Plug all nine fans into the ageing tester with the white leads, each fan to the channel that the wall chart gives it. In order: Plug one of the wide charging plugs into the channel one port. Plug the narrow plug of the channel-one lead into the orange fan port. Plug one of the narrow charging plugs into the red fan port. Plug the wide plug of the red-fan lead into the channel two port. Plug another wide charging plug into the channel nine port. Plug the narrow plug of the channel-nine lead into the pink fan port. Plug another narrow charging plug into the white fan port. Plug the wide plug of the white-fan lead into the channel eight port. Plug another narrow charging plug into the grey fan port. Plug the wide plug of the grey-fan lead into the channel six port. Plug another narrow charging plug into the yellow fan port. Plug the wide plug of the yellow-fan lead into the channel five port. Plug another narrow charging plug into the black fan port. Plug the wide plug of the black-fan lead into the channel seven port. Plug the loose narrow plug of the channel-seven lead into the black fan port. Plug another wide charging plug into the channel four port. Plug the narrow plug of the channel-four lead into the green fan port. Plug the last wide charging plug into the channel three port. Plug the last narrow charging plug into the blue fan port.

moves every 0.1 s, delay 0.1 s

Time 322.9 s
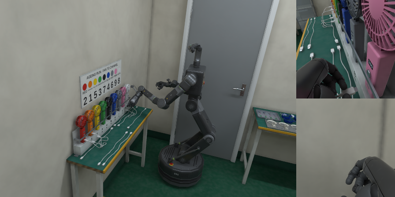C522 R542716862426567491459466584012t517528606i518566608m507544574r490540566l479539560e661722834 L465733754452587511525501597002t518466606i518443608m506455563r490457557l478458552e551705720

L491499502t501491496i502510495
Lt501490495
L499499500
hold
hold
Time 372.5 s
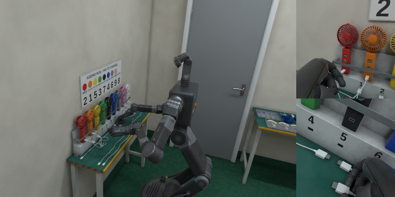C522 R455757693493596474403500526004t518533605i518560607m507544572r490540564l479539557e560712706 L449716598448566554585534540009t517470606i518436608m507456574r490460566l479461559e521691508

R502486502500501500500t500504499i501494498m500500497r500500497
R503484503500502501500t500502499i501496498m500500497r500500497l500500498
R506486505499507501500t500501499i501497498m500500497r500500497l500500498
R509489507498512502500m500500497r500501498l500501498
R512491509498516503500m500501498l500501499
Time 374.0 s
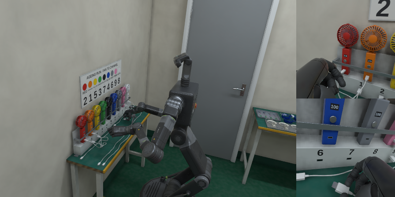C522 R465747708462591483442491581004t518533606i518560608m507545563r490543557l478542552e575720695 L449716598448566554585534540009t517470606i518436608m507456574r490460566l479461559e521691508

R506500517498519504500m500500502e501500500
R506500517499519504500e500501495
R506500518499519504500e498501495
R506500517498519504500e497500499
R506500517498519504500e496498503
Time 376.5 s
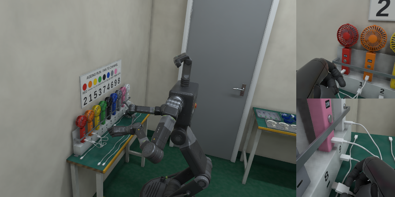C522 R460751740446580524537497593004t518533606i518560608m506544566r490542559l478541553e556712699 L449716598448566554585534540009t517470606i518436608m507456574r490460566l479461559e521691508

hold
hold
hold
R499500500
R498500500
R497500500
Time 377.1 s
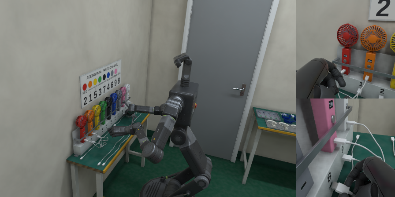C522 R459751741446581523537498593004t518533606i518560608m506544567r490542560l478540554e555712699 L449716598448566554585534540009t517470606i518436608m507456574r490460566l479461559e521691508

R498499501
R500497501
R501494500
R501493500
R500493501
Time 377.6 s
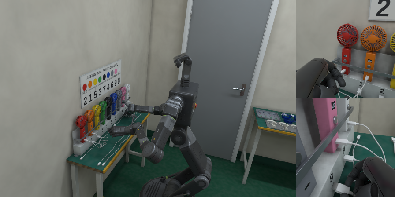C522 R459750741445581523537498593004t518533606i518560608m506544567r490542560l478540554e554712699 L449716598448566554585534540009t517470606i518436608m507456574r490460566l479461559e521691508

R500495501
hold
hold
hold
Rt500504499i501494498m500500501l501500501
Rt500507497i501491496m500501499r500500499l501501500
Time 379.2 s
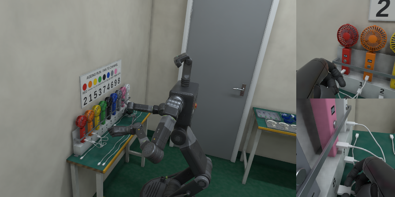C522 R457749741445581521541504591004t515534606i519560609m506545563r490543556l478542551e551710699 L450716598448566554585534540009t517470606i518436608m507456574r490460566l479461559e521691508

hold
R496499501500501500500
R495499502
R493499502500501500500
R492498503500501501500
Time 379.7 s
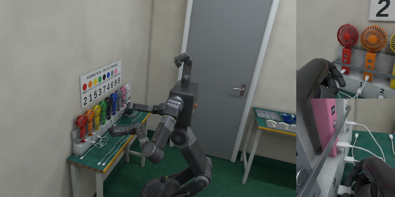C522 R457749741445581522542504591004t515534606i518560609m506545563r490543556l478542551e551710698 L450716598448566554585534540009t517470606i518436608m507456574r490460566l479461559e521691508

R492498503500502501500
R491498503
R492498502500501500500
R493498502
hold
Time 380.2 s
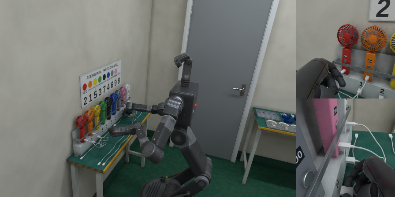C522 R456749742446581524544504590004t514534606i518560609m506545563r490543556l478542551e548709698 L450716598448566554585534540009t517470606i518436608m507456574r490460566l479461559e521691508

hold
hold
R494498502501500500500
hold
R492498503502500500500
hold
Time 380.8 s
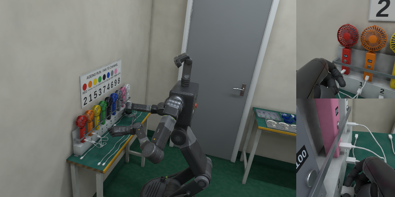C522 R456749742446581524545503589004t514534606i518560609m506545563r490543556l478542551e547708698 L450716598448566554585534540009t517470606i518436608m507456574r490460566l479461559e521691508

R492498503
hold
hold
R497498501501498500500
R499499500502497500500
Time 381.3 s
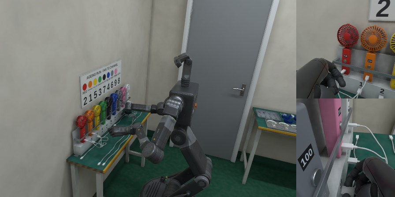C522 R455749742447581526545501589004t514534606i518560609m506545563r490543556l478542551e546708697 L450716598448566554585534540009t517470606i518436608m507456574r490460566l479461559e521691508

R502499500503496499500
R503499499502496499500
R502499500t505518490i504481488l500500499
R500499500t504514493i503485491m500500499r500501499
Rt503511495i502488493
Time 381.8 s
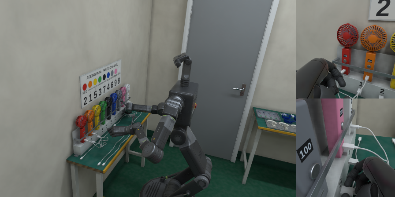C522 R455749742446580525540498592004t516533606i518560609m506545563r490543556l478542551e549709698 L449716598448566554585534540009t517470606i518436608m507456574r490460566l479461559e521691508

Rt503509496i503489494
hold
Ri502489494
Rt502512494i500487492m500500501
Rt502510495i501489493m500500502r500499501l500500501 Lt500504501i500496500
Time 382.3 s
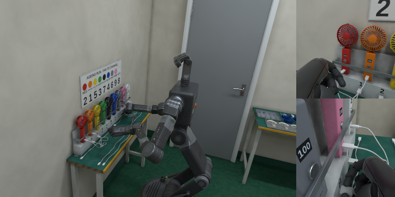C522 R455749742446580525540498592004t517533606i520559609m506545562r490544556l478542550e549709698 L449716598448566554585534540009t517470606i518436608m507456574r490460566l479461559e521691508

Rt502504498i501496496m500499505l501498502
Rt502497500i500504498m500499506r500496506l501497505
Rt501494501i498506499m500498508r500497509l501498508 Lt500501500
Rt501494502i499506500m500499507
Rt500497500m500500505
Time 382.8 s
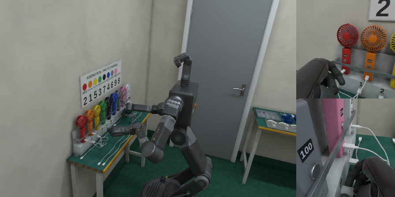C522 R455749742446580525540498592008t517530606i518563607m506543569r490540562l479539556e549709698 L449716598448566554585534540015t517474607i518432608m507456574r490460566l479461559e521691508

Ri500501500r500500502
hold
R504498500500499500500
R510496498500498500500
R518493496499496501500
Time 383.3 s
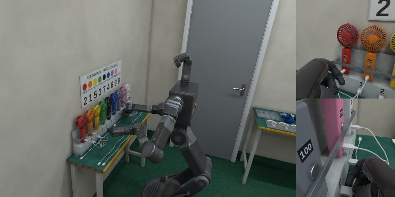C522 R456748742446580525539498592012t517528606i518566608m506543574r490540566l479539559e549709698 L449716598448566554585534540015t517474606i518432608m507456574r490460566l479461559e521691508

R524489493498494501500
R527487492498491500500e536511513
R527487493499487499500e538508518
R526487493500484497500
R526486493500482497500
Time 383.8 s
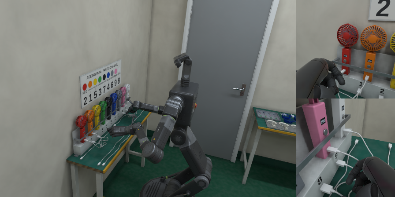C522 R467743738443581515525500597012t517528606i518566608m506543574r490540566l479539559e565715703 L449716598448566554585534540015t517474606i518432608m507456574r490460566l479461559e521691508

R526484491499480497500 L501500504499501499500
R525483488499480497500 L502501511498503498500
R522482485502481500500 L504503524496506496500
R519481484506484505500e536493516 L506505538493510494500
R517480482508485508500 L507507549490513492500
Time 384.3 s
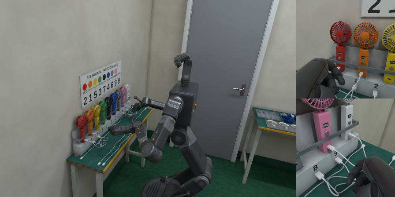C522 R480734731444583498492497600012t517528606i518566608m506543574r490540566l479539559e584714713 L451717604454570554588532534015t517474606i518432608m507456574r490460566l479461559e520693510

R515479479509485509500 L508508554489514491500e471514538
R513478478509485510500 L509508556489515490500e469511542
R512477477509486510500 L509508555489515490500e469509545
R512478477509486510500 L509509555489515490500e471507548
R512479478509486510500 L509509555489515490500e472504551
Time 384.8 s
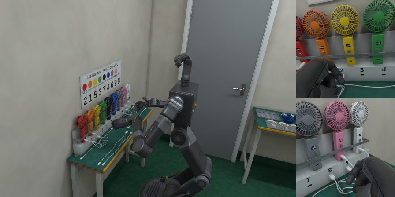C522 R486723720432573495469478593012t517528606i518566608m506543574r490540566l479539559e600710718 L456722631479585548598521506015t517474606i518432608m507456574r490460566l479461559e506700530

R510482482507488508500 L508508556489515490500e474500553
R507487487505492505500 L508508555490515490500e477497554
R503492492503496503500 L508508554490514490500e480493555
R501496496 L508508552490514490500e483491555
L507506543492512492500e488490547
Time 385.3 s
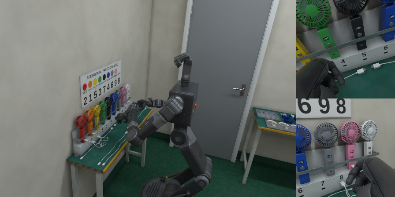C522 R490716712426567491459466584012t517528606i518566608m506543574r490540566l479539559e609706720 L462727659506594532598502478015t517474606i518432608m507456574r490460566l479461559e493700557

L505504531494509495500
L503501517497505497500
hold
hold
hold
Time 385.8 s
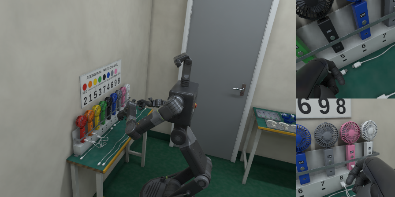C522 R490716713426567491459466584012t517528606i518566608m506543574r490540566l479539559e610706720 L464729670516596524594493467015t517474606i518432608m507456574r490460566l479461559e490696573

L500500499
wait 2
R500500498
L499500498
R499499498
hold
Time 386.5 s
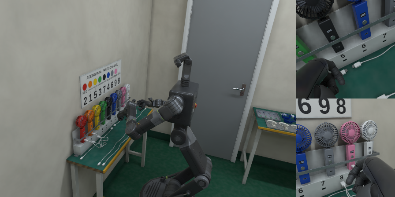C522 R490716712426567491459466585012t517528606i518566608m506543574r490540566l479539559e610706720 L464729670516596524594493467015t517474606i518432608m507456574r490460566l479461559e490697573

hold
hold
B500498500
B500494500
B500487500
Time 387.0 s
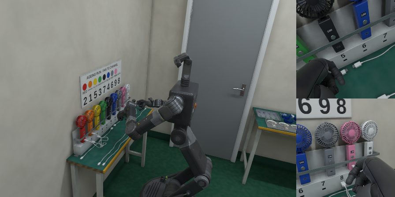C522 R490716712426567491459466584012t517528606i518566608m506543574r490540566l479539559e609706720 L464729670516596524594493467015t517474606i518432608m507456574r490460566l479461559e490697573

L501499501 B500479500
B500472500
B500467500
R501500501 B500461500
B500455500
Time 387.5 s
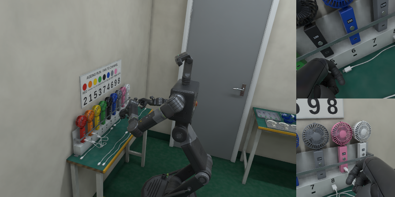C522 R494716724426567491459466584012t517528606i518566608m506543574r490540566l479539559e614706732 L468729681516596524594493467015t517474606i518432608m507456574r490460566l479461559e494697584

B500450500
B500446500
B499443500
B499441500
B500439500
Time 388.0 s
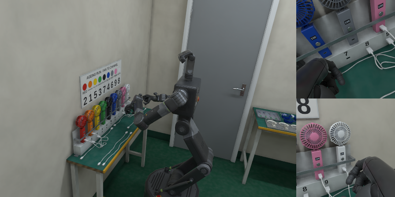C522 R503716750426567491459466585012t517528606i518566608m506543574r490540566l479539559e623706758 L477729707516596524594493467015t517474606i518432608m507456574r490460566l479461559e504697610

B500437500
B500438500
B500438500
B500440500
B500442500
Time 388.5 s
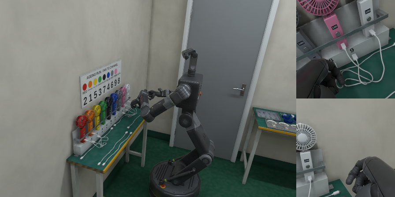C522 R515716782426567491459466585012t517528606i518566608m506543574r490540566l479539559e635706790 L489729740516596524594493467015t517474606i518432608m507456574r490460566l479461559e516697642

B500444500
B500449500
B500453500
B500458500
B499464500
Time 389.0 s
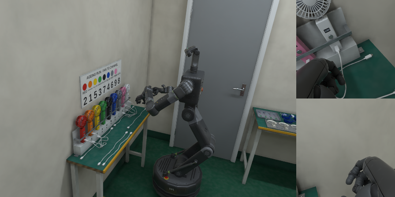C522 R525716810426567491459466585012t517528606i518566608m506543574r490540566l479539559e645706817 L499729767516596524594493467015t517474606i518432608m507456574r490460566l479461559e526697670

B499470500
B500476500
B500482500
B500490500
hold
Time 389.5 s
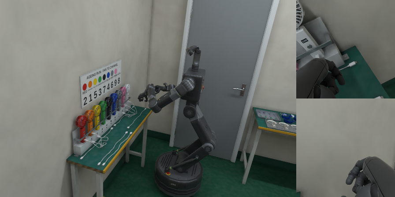C522 R531716824426567491459466584012t517528606i518566608m506543574r490540566l479539559e650706832 L505729782516596524594493467015t517474606i518432608m507456574r490460566l479461559e531697684

hold
hold
hold
hold
hold
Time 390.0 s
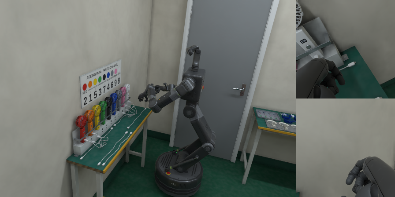C522 R531716824426567491459466584012t517528606i518566608m506543574r490540566l479539559e650706833 L505729782516596524594493467015t517474606i518432608m507456574r490460566l479461559e531697685

hold
hold
L495502500t500501500i500499500
L489506502t499507501i499493500
L480513506t498512503i498488503
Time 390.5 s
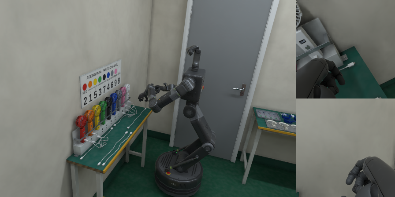C522 R531716825426567491459466584012t517528606i518566608m506543574r490540566l479539559e651706833 L504730782516596524594493467015t517474606i518432608m507456574r490460566l479461559e531697685

L472518508t497515510i498485511
L467521510t499514514i499487516
L467520510t500516514i499485513
L474515507t501517508i500486506
L483509503t502510503
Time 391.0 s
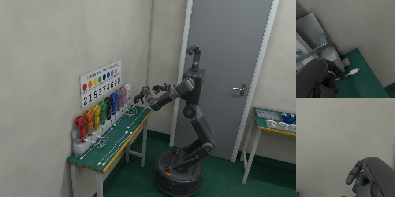C522 R531716825426567491459466585012t517528606i518566608m506543574r490540566l479539559e651706833 L491739787516596524594492467048t515496622i515409624m507456574r490460566l479461559e531695692

L492504501t500505500i501495500
Lt499502500i500498500
hold
hold
Ll500499500
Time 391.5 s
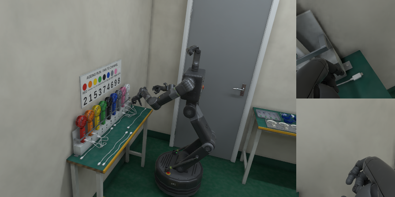C522 R531716825426567491459466585012t517528606i518566608m506543574r490540566l479539559e650706833 L486742788516596524594493468065t515507625i515399625m507456574r490460566l479461559e531694694

hold
L501502501l500499501
L502506505l500500501
L504512510
L505517513
L505519511
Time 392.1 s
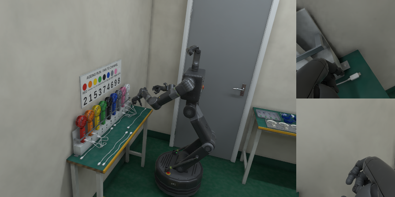C522 R531716825426567491459466585012t517528606i518566608m506543574r490540566l479539559e651706833 L487744791516596524594493467065t515508624i515399625m507456574r490460566l479461560e532695697

L504517506
L508512499e503504498
L517505493l500500499
L525502490
L529501489i500503501
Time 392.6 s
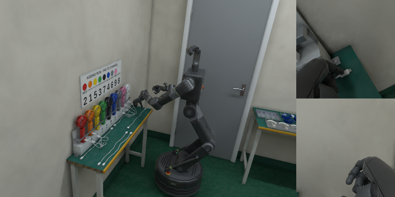C522 R531716825426567491459466584012t517528606i518566608m506543574r490540566l479539559e650706833 L491751793515596524594493467066t515508624i515397625m507456574r490460566l479461560e534697698

L524497488
L516490487i500503501
L507484488
L500483490i499500500
L498486493i500499500
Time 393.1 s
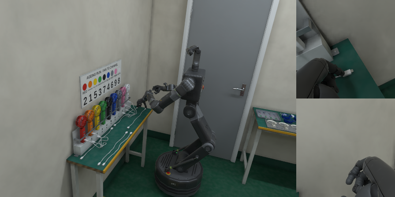C522 R531716825426567491459466585012t517528606i518566608m506543574r490540566l479539559e650706833 L501748788515596524594493468064t515507624i515400626m507456574r490460566l478461559e536701690

hold
hold
hold
L494500500500500501500t500497500i500501500
L487501500501500502500t500492500i500506500
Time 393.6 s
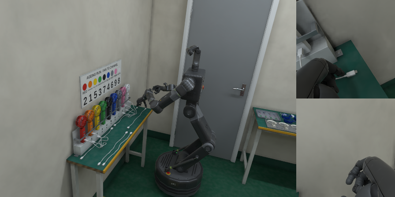C522 R531716825426567491459466585012t517528606i518566608m506543574r490540566l479539559e651706833 L500745786515596524594493467064t515507624i515400626m507456574r490460566l478461559e535700689

L477503500501500504500t500489499i500508500e495494502
L471504500502500504500t500489495e494492504
L474503500501500504500t500489488i500502498e495494504
L482502500501500503500t501489484i500505491e498497503
L491500499t501491487i500509486
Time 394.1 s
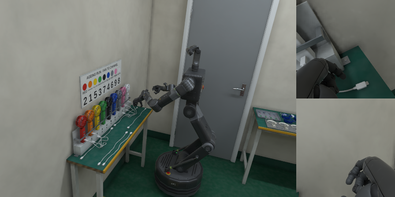C522 R531716825426567491459466585012t517528606i518566608m506543574r490540566l479539559e651706833 L489747787510596525594499467041t515490617i515411626m507456574r490460566l478461559e533698691

Lt501489493i501510483
L500499499t501490497i501509489
Lt501489499i501510495
Lt501492500i501510500
Lt500499500i500501499
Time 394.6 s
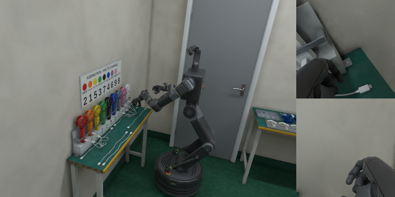C522 R531716825426567491459466585012t517528606i518566608m506543574r490540566l479539559e651706833 L487747787509596526595500467017t517474606i517428607m507456574r490460566l478461559e533697691

Lt500499498i501506497m500500498r500499498l501500499
L500501501502500499500t499506500i500504500m499500500r500499500l501500500
L500503503504501499500t500500501i500504501r500500501
L500508507508503497500t500498501i500502502m500500501
L499512511511505496500
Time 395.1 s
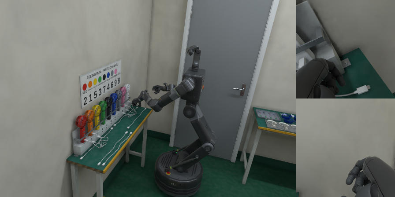C522 R531716825426567491459466585012t517528606i518566608m506543574r490540566l479539559e651706833 L487748788510595529594500466014t517474607i517434608m506456574r490460566l479461559e533698691

L499513512512505495500t500497499i500504499
L500511510512504496500t501491496i502511495m500500497r500500497l500500498
L500509507508502497500t500500499i500501500m500501500r500500499l500501500
L500508503504501498500t500501501i499497501m500500501r500500501l500500501
L500507502
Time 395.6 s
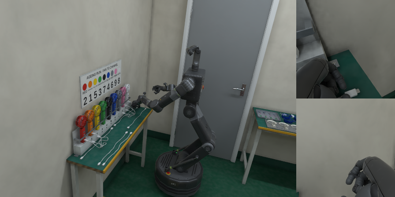C522 R531716825426567491459466585012t517528606i518566608m506543574r490540566l479539559e651706833 L488754794519588544592500460004t517468605i518440606m506457573r490460565l479461559e535700692

L500508501r500500501
L501509501
L501507501
L501505500
hold
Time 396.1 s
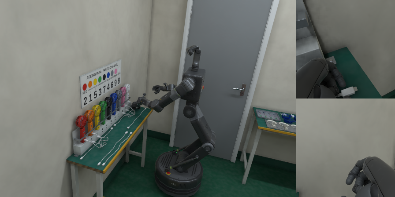C522 R531716825426567491459466584012t517528606i518566608m506543574r490540566l479539559e651706833 L488757795520587544592500460008t517470606i518436607m506456574r490460566l479461560e536700695

Lt500501501
L500502499500500500500i500500501
hold
Lt500496501i500504501
Li501505500
Lt500496500
Lt500497500i501505500
Lt499498500i500505500
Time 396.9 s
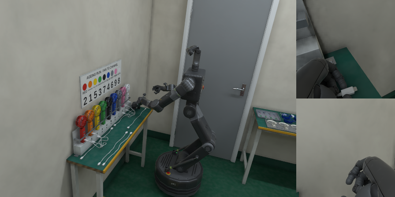C522 R531716825426567491459466585012t517528606i518566608m506543574r490540566l479539559e651706833 L488757795519587545592500460003t518467606i519440608m506456574r490460566l479461560e536700695

Lt500501500i500501500
Lt500497498i501504498m500500498r500500498l500500498
Lt500494497i501507497m500500497r500500497
Lt500493497i501507497m500500497r500500497l501500497
Lm500500497r500500497
L501500498t500493497m500500497r500500497l501499497
